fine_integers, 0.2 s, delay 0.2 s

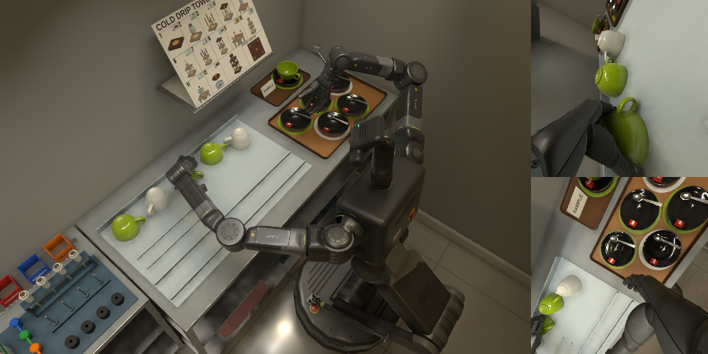R 505 -193 234, 22 86 -47, 5 -49 -87, 96, tips 15 -24 117, 21 118 117, 4 118 118, -12 119 114, -28 116 94. L 747 261 24, 43 11 -90, -26 97 -1, 96, tips 15 19 120, 21 -104 125, 4 -98 125, -12 -95 121, -28 -96 107. Base. Camera -79 754 1284, 37 -45 -81, -77 -64 0
50496,-19251,23379,-20645,784,-2613,9600,1472,-2380,11670,2104,11775,11684,411,11816,11839,-1239,11859,11408,-2811,11560,9372,74723,26073,2394,-3554,26628,747,9600,1465,1911,11988,2085,-10406,12471,410,-9818,12513,-1212,-9471,12144,-2791,-9604,10660,0,0,0

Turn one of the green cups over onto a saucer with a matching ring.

48166,-16101,25607,-17500,450,-2966,9600,1476,-2405,11660,2097,11797,11675,412,11820,11834,-1244,11843,11415,-2813,11563,9380,74731,26072,2338,-3555,26632,750,7954,1557,-1865,12776,1994,-8618,12809,388,-8688,12509,-1211,-9571,12144,-2791,-9638,10646,4,0,0
